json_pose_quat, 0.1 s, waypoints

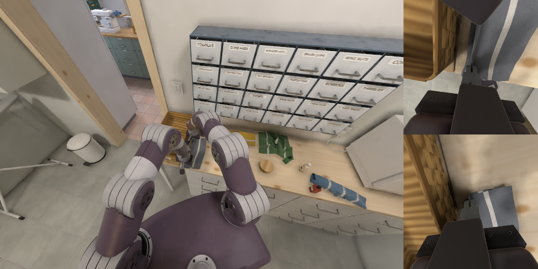R 595 -181 28, 26 -8 -96, -56 -82 -8, 2. L 427 -68 25, 19 -3 -98, -56 -82 -8, 2. Base. Head -20 52. Camera 14 -27 830, 58 -21 -78, -34 -94 0
{"right": {"position": [0.595, -0.181, 0.028], "rotation": [0.001, -0.945, 0.297, -0.136], "gripper": 0.002}, "left": {"position": [0.427, -0.068, 0.025], "rotation": [0.014, -0.951, 0.296, -0.093], "gripper": 0.002}, "base": [0.000, 0.000, 0.000], "head": [-0.351, 0.899]}

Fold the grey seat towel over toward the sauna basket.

{"right": {"position": [0.596, -0.180, 0.025], "rotation": [-0.003, -0.945, 0.297, -0.137], "gripper": 0.020}, "left": {"position": [0.428, -0.066, 0.023], "rotation": [0.021, -0.950, 0.296, -0.092], "gripper": 0.020}, "head": [-0.341, 0.899]}
